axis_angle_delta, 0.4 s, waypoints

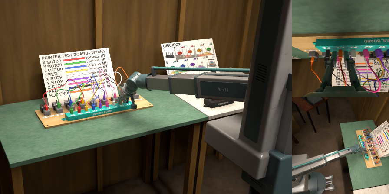R 850 221 865, 66 -1 -75, 0 100 -2, 19. Base. Camera -798 1046 1691, 79 -47 -40, -49 -87 4

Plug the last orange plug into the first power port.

position: -2.4 0.1 2.7
base: 0.0 0.0 0.0
